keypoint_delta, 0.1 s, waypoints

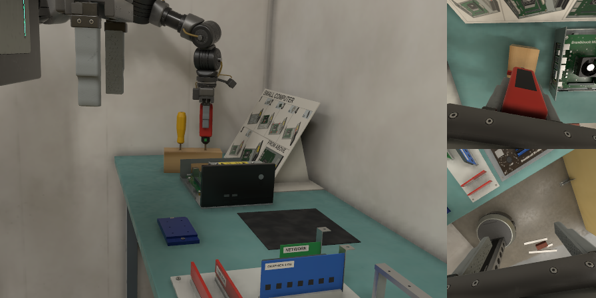R -129 50 509, 0 100 0, 3 0 -100, 110. L -48 249 1517, 0 100 0, 5 0 -100, 42. Base. Camera 411, 1 21 98, 100 -4 0

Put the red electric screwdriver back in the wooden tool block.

R500500500 L500500499501500476499500524 B500500500
